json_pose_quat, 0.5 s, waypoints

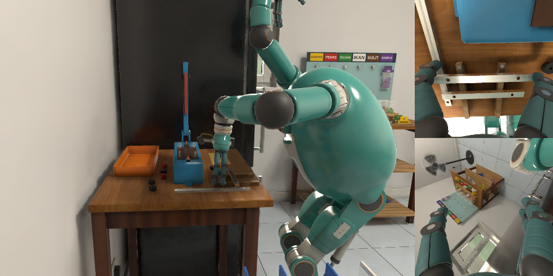R 120 -243 624, -49 -50 -71, 70 26 -66, 126, tips 0 -75 146, 12 74 147, -12 74 147. L 416 220 26, 10 -1 -99, 9 -100 2, 126, tips 0 91 135, 12 -80 142, -12 -92 134. Base. Camera 386 1253 381, 6 -97 -21, -100 -7 1
{"right": {"position": [0.120, -0.243, 0.624], "rotation": [0.082, -0.484, -0.789, 0.369], "gripper": 0.126, "thumb": [0.000, -0.075, 0.146], "index": [0.012, 0.074, 0.147], "middle": [-0.012, 0.074, 0.147]}, "left": {"position": [0.416, 0.220, 0.026], "rotation": [0.007, 0.998, 0.044, 0.051], "gripper": 0.126, "thumb": [0.000, 0.091, 0.135], "index": [0.012, -0.080, 0.142], "middle": [-0.012, -0.092, 0.134]}, "base": [0.000, 0.000, 0.000]}

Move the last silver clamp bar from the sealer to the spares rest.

{"right": {"position": [0.119, -0.243, 0.624]}, "left": {"position": [0.415, 0.220, 0.019], "rotation": [0.007, 0.998, 0.044, 0.052], "thumb": [0.000, 0.096, 0.131], "index": [0.012, -0.085, 0.138], "middle": [-0.012, -0.098, 0.131]}}
